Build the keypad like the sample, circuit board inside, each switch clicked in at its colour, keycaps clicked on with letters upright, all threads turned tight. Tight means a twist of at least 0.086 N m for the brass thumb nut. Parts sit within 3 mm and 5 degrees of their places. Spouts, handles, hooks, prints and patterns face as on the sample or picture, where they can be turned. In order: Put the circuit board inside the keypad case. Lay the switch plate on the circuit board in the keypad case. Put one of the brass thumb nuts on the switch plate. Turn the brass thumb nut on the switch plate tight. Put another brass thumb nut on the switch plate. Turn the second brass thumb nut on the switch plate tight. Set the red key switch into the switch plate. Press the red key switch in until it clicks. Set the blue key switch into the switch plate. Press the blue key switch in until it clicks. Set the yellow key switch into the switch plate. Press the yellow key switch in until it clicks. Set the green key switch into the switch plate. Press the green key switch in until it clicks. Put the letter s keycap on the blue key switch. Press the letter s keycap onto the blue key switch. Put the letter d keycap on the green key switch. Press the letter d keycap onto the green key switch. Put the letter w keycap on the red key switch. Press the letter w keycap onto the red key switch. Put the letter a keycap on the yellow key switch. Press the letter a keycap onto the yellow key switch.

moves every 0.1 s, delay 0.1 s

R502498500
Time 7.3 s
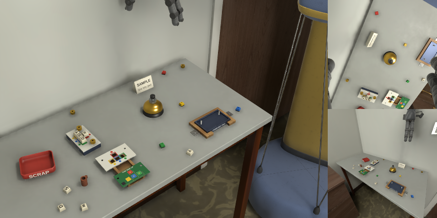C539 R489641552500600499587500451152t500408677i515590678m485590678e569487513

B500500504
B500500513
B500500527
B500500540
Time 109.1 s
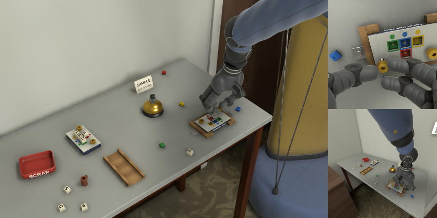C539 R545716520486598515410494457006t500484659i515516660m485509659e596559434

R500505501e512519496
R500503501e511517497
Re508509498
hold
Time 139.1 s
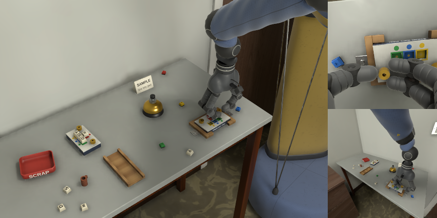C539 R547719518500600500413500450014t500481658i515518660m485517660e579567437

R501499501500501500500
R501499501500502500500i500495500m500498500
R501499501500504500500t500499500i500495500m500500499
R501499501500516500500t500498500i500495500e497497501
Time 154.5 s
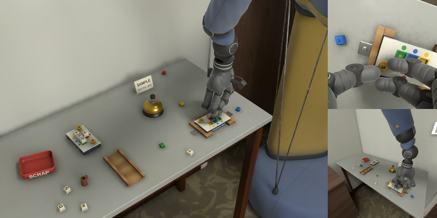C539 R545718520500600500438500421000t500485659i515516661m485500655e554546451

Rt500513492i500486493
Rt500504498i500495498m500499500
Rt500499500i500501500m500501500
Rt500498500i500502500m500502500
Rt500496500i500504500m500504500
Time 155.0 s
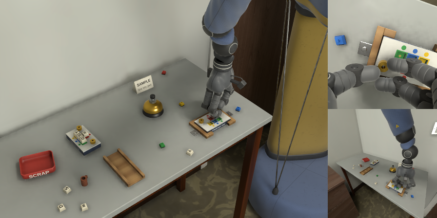C539 R545718519500600500438500422000t500485660i515516661m485500655e553546451

Rt500495500i500505500m500505500
Rt500493500i500505500m500514503
Rt500497499i500501499m500514504
Ri500499499m500512504
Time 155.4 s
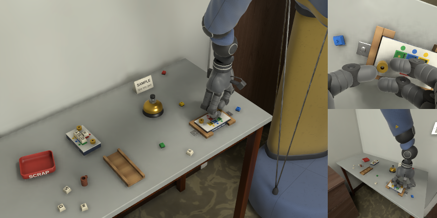C539 R545719519500600500438500422011t500480660i515520661m485506655e554546451

Rt500501499m500507503
Rt500501500
Rm500502501
hold
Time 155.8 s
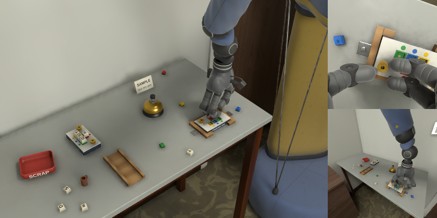C539 R545718519500600500438500422017t500479659i515520660m485518660e554546451

hold
R501497501
R500490501
R499484503
R496487509500500501500
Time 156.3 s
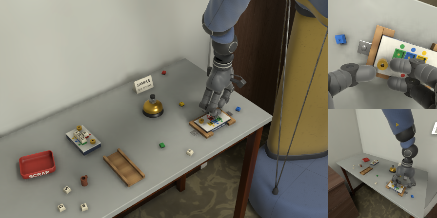C539 R544716519500600500438500422017t500479659i515520660m485518660e554544451

R490495517500499503500
R483499525500498504500
R478499532500498505500e470512515
R474499539500498506500e463514520
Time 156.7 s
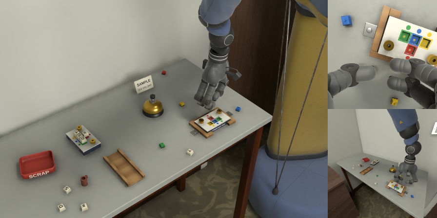C539 R539714527496600500440498420017t500479659i515520660m485518660e549544454

R471499543501497507500e461517524
R470498544501497507500e461517526
R470498544501497507500e462517527
R470499544501497507500e462519530
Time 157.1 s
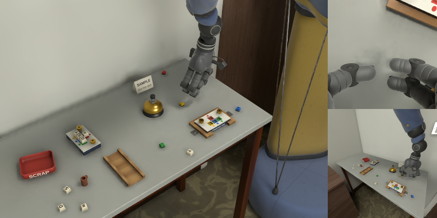C539 R526714545487599501443493418017t500479659i515520660m485518660e532550464

R470499544501497507500
R470498544501497507500
R470498544501497507500
R470499543501497507500
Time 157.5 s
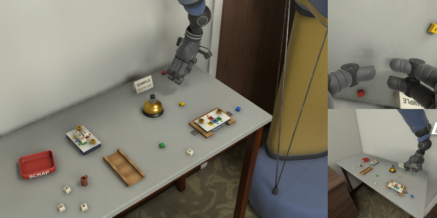C539 R512714564477597501448489415017t500479659i515520660m485519660e516557478

R472499542500497507500
R476499536500498506500
R481499530501499505500
R487502520501499504500
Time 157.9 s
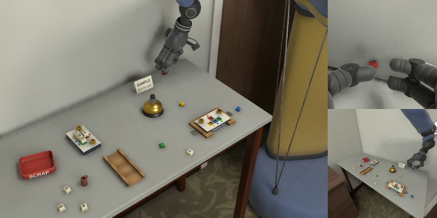C539 R500714580469595501452485413017t500479659i515520660m485519660e502562495

R493505512
R497504506
R499501503500500501500
R501499501
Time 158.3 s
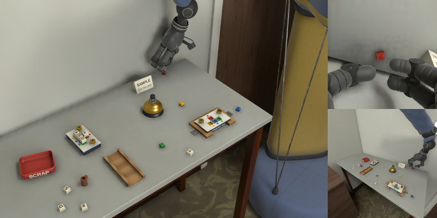C539 R496716585466594502453485413017t500479659i515520660m485519660e498565501

hold
hold
hold
R501500501
R501502501
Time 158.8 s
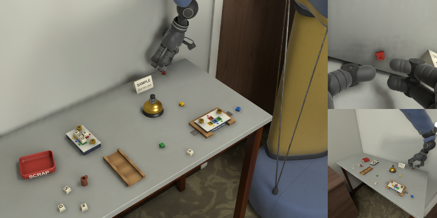C539 R496716585466594502453485413017t500479659i515520660m485519660e498565501

R501506501500499500500
R501509501
R501510502
R501509501
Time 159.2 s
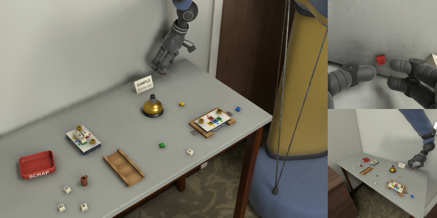C539 R496720585466594501454485412017t500479659i515520660m485519660e497566502

R501506501
R501503501
R501501501
hold
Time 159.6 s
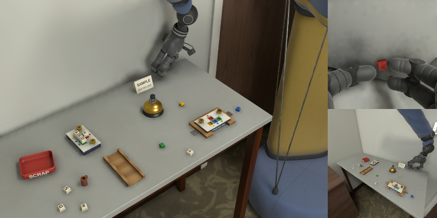C539 R496723585466594501454485413017t500479659i515520660m485519660e496567504

hold
Rt500505500i500495500m500496501
hold
Rt500505500i500495500m500495500
Rt500504500i500495500m500494500
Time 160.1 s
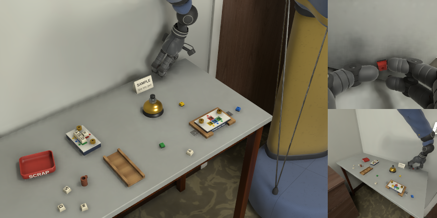C539 R496723585466594502454485413010t500483659i515516660m485516661e496568504

Rt500504500i500495500m500494500
Rt500499500i500499500m500495500
Rt500500499i500498499m500499499
Rt500502498i500497498m500499499
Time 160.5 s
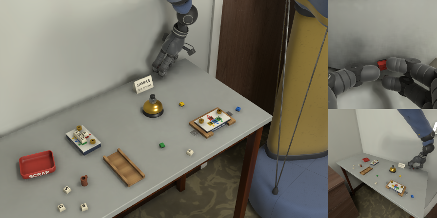C539 R497722585466594502454485413005t500484660i515514661m485509661e496567504

Rt500505497i500496498m500499498
Ri500495498m500498498
hold
Rt500505497m500498499
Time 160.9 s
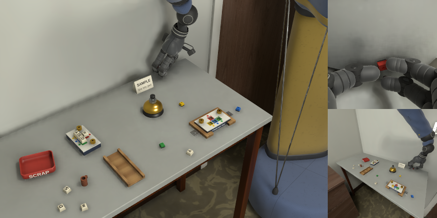C539 R496723585466594501454485413004t500485659i515514661m485508658e496567504

Ri500494497
hold
hold
R501489500e505502491
